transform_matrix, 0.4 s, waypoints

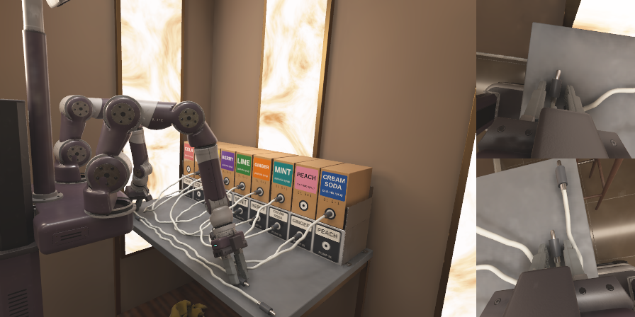R 326 -435 17, 1 -50 -87, -100 0 -1, 29. L 318 285 18, -4 42 -91, 100 -3 -6, 34. Base. Camera -201 -951 488, 69 71 -16, 72 -69 5
right matrix: -0.003 -1.000 0.007 0.326 -0.869 0.000 -0.496 -0.435 0.496 -0.008 -0.868 0.017; gripper: 0.029
left matrix: 0.053 0.998 -0.044 0.318 0.906 -0.029 0.422 0.285 0.420 -0.062 -0.905 0.018; gripper: 0.034
base: 0.000 0.000 0.000

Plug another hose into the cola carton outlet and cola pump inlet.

right matrix: 0.005 -1.000 0.010 0.326 -0.869 -0.009 -0.495 -0.434 0.495 -0.007 -0.869 0.014; gripper: 0.000
left matrix: 0.052 0.998 -0.043 0.318 0.906 -0.029 0.422 0.284 0.420 -0.061 -0.905 0.017; gripper: 0.000
